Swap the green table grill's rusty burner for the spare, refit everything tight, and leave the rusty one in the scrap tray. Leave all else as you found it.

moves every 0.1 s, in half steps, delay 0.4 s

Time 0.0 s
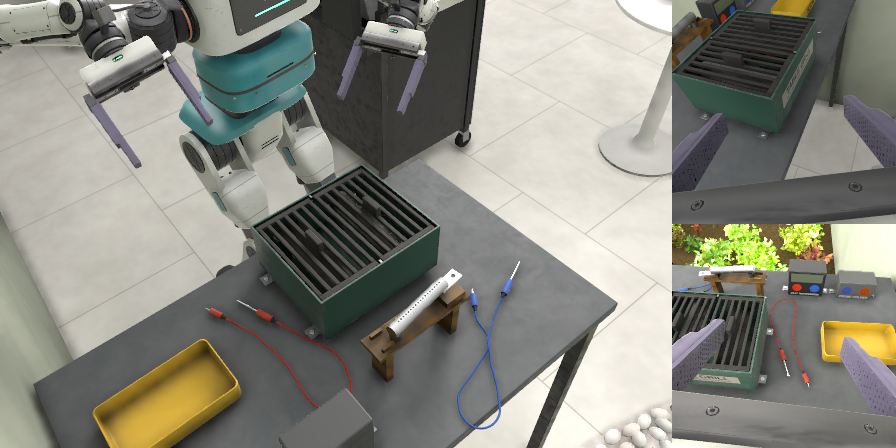C546 R422650446554558439420511441128e320630518 L505685514461553425411497545128e542692625

hold
R500494500 L500494500
R500482500e500482500 L500482500e500482500
R500466500e500464500 L500466500e500466500
R500454500e500458498 L500454500e502456498
R500450500e500460496 L500450500e504456494
R500458500e500460498 L500458500e500460498
R500462500e500460502 L500462500e498462502
R500460500e500460502 L500460500e500460502
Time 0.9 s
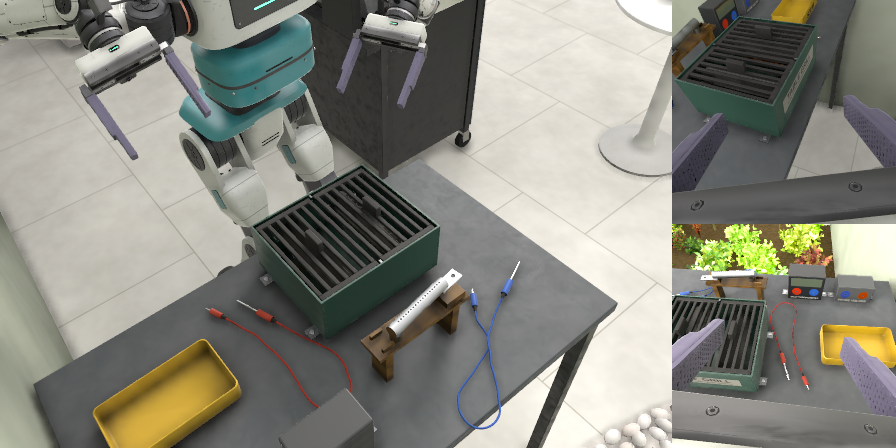C546 R422643446554558439420511441128e320624517 L505677514461553425411497545128e543685625

R500466500e500460502 L500466500e498462504
R500480500e498468506 L500480500e496472508
hold
hold
hold
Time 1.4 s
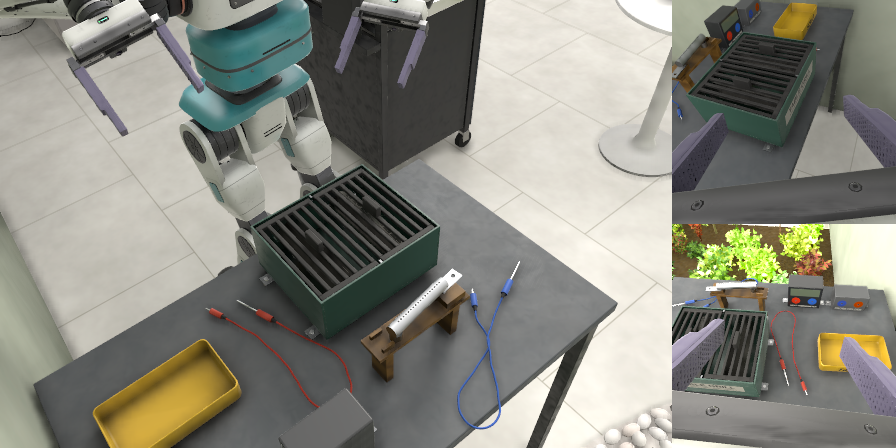C546 R422631446554559439420511441128e320612517 L505666514461553425411497545128e543674624

hold
hold
B504500500
B517500500
B532500500
B544500500
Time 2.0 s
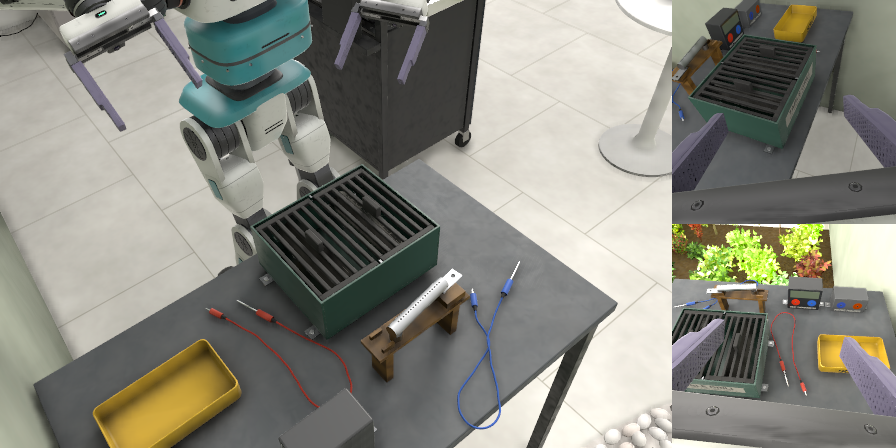C546 R422631446554558439420511441128e320611518 L505665514461553425411497545128e542673625

B547500500
B542500500
B529500500
hold
L496498504
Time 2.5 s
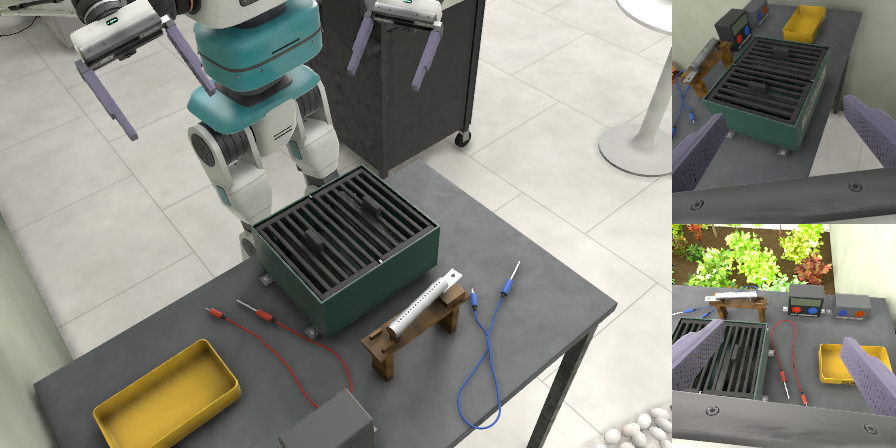C546 R432631435554558439420511441128e332611505 L515665503461553425410497544128e555673612

hold
hold
hold
hold
hold
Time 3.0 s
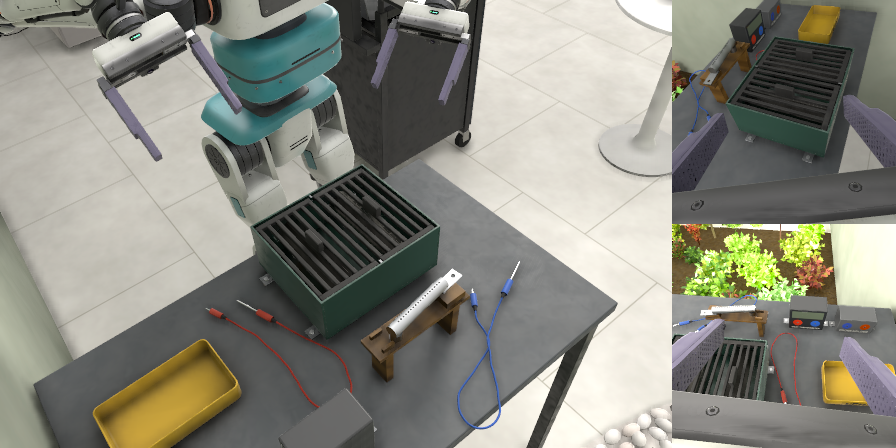C546 R439630428554558439420511441128e337611500 L522665496461553425411497545128e560673607

hold
hold
R507506490502500502460 L508502498500496500500
R515514481502500504460 L518504499502492500500
R530528466504500506460 L536508498504484500500
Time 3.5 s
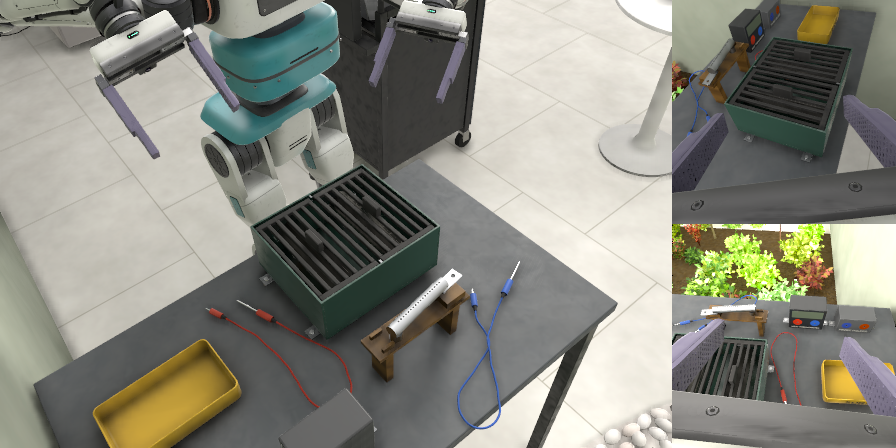C546 R439630428554558439420511441128e337611500 L522665496461553425411497545128e559673607

R543542456506500508500 L554512497506476500500
R555558457506500508500 L564516500508470500500
R560568463506500508460 L570516504508468500500
R564572474505500510460 L572516510508466500500
R563576486505500510467 L571518514508466498500
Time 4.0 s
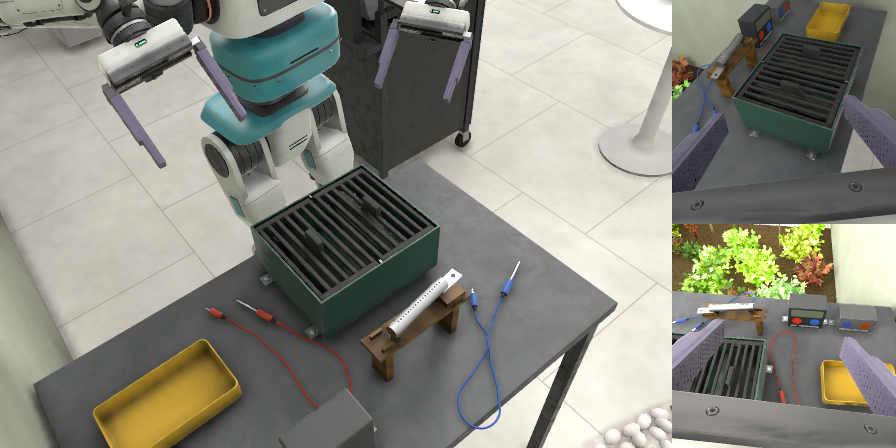C546 R444635423551562441420510441117e342608486 L528667495468555423407496536128e560672609

R560582497506500508500 L571518518508466498500
R556584507506500508500 L571516522510466501500
R553584519506498508500 L569516528510468501500
R546586529506498508500 L568518534508468498500
R540586540507500510500 L566516538508466498500
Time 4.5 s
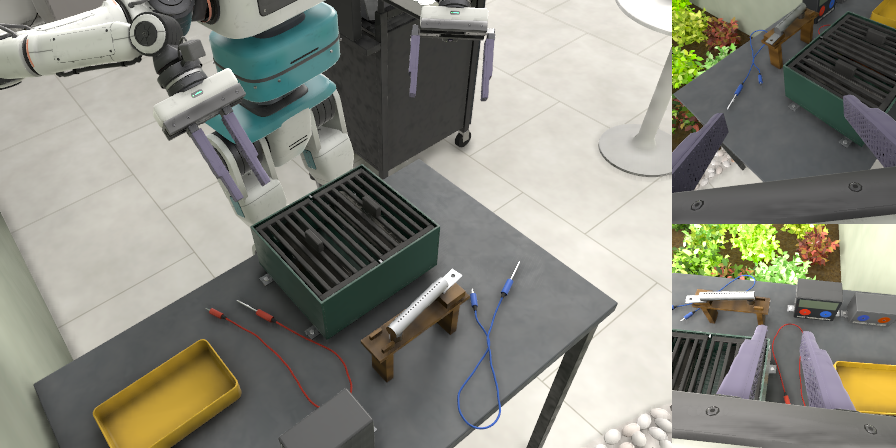C546 R461655415546570445420506441034e358622459 L547672498493561421400494505128e560670615

R533582548507500510500e556550475 L564516542508466500500
R523574551505500510500e543544484 L559514546508466500500
R513564553506498508500e534540494 L557516549510466501500
R506546542506498506500e522528497 L555514553510468501500
R500526526504500504500 L551514557508468500500
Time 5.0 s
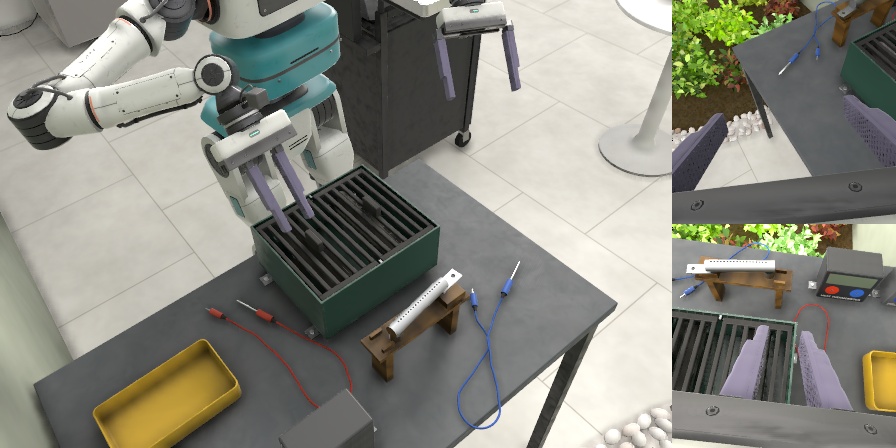C546 R474679423539578451420503441034e375640448 L566676507517567428404495473128e560667622

R499512512 L545510555508470498500
L537510550508474498500
L526506538506480500500
L515504523504488500500
L505502510502494500500
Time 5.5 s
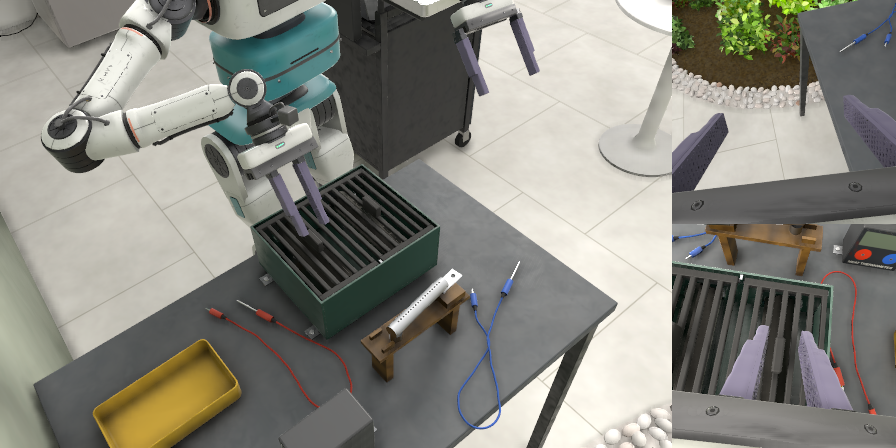C546 R477692434535582454420500440034e381647447 L581680521537572442417497444128e559664628

hold
L500500500
hold
R500502500
R498510502
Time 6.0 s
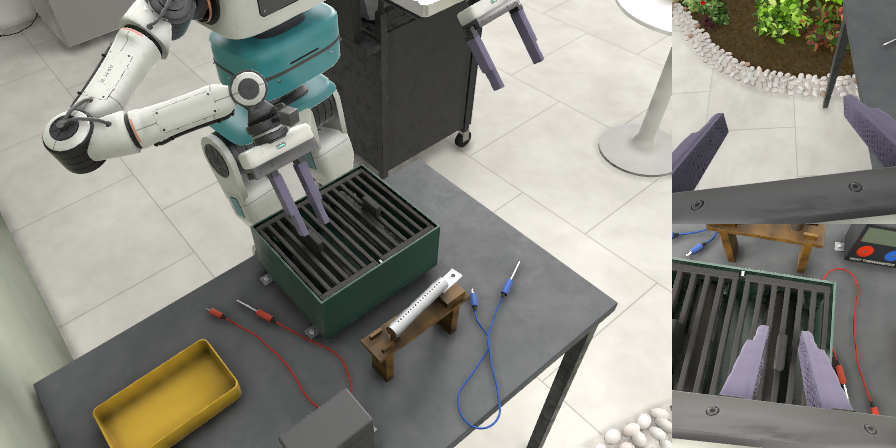C546 R476693434535582454420500440034e381647447 L586681529544574450426500433128e559663630

R498522506
R498538506
R498548504500498502500
R498540500
R500524500500500500500
R500512500
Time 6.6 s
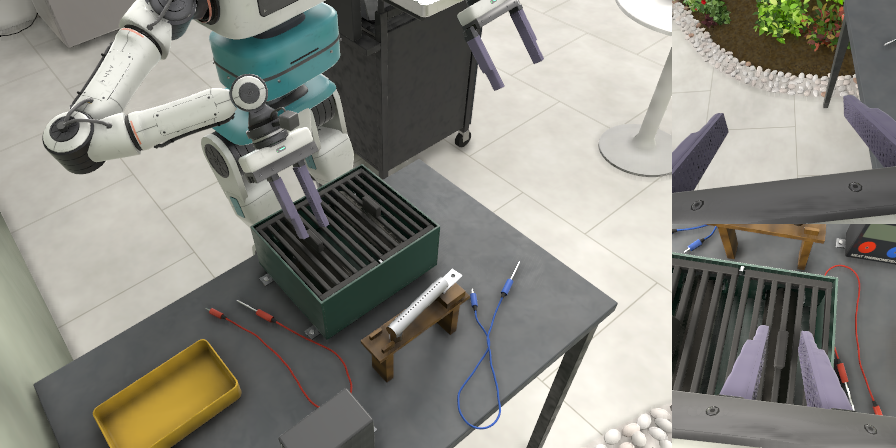C546 R476697434534582454420500440034e380648448 L586681529544575450426500433128e559663630

hold
hold
R500498500500500500466
hold
R500500500
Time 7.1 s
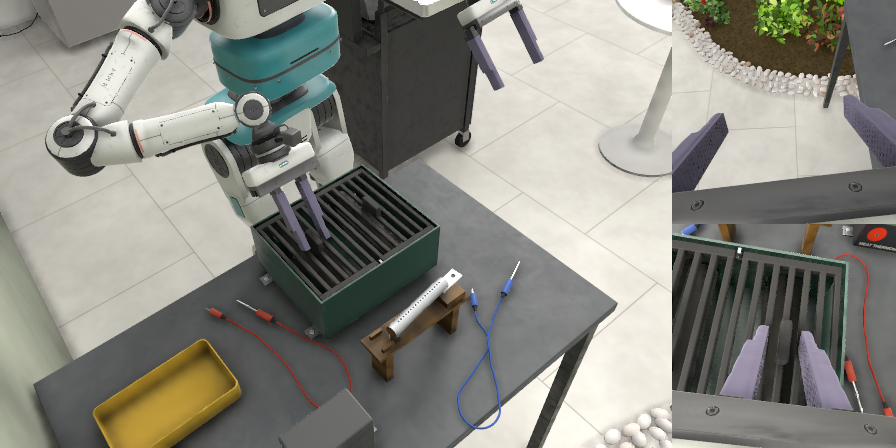C546 R476704434534582454420500440034e380650449 L586681529544574450426500433128e559663630

hold
hold
hold
hold
hold
hold
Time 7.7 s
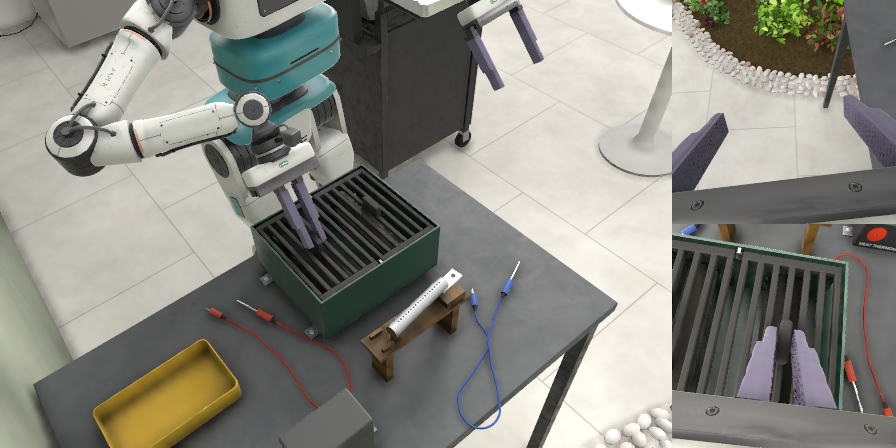C546 R476704434534582454420500440012e380650449 L586681529544574450426500433128e559663630

hold
R500490500
R500476500
R506450502
R518432507
R537438522
R558456533
R578478543
R589494549e617534493
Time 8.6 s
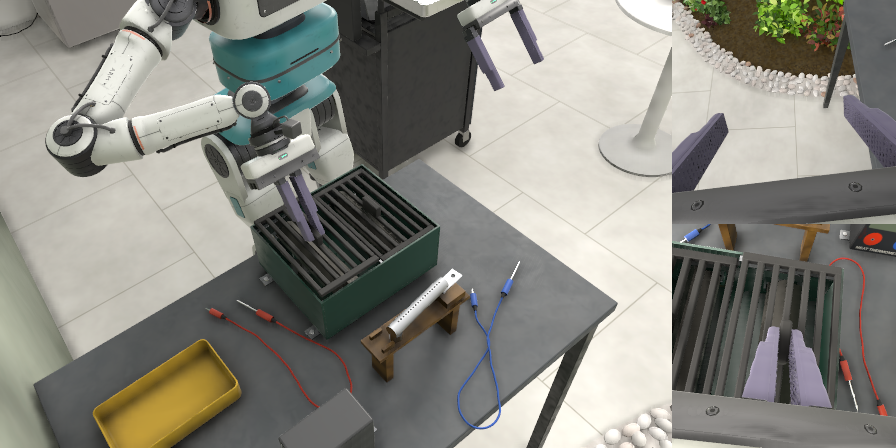C546 R477696435533583455420500440012e382649447 L586681528544575450426500433128e559663630

R593502551e615506493
R591502551e609478490
R589500551e607462494
R589500553e604454500
R591500551e604452510
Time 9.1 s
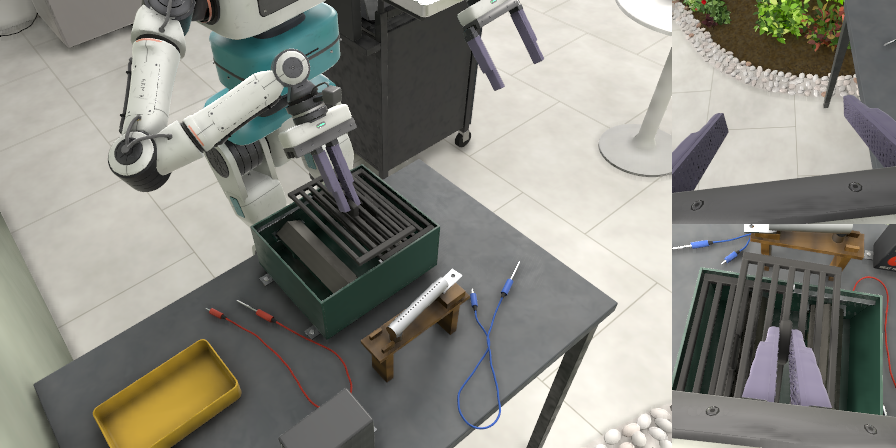C546 R498692447533582454420499440012e412656444 L587681528545575450426500433128e559663630

R589504551e597472524
R587510551e590490537
R583518549e582486539
R570534540e562494536
R552552529e542516534
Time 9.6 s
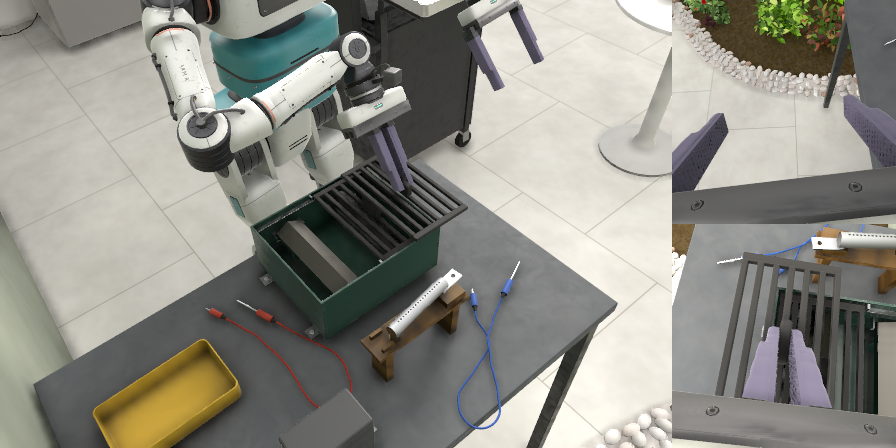C546 R524694460533582454420499440012e442646446 L587681528545575450426500433128e559663630

R537574522e526534532
R527588518e516542531
R521590515e512542531
R517578513e510536529
R512556509
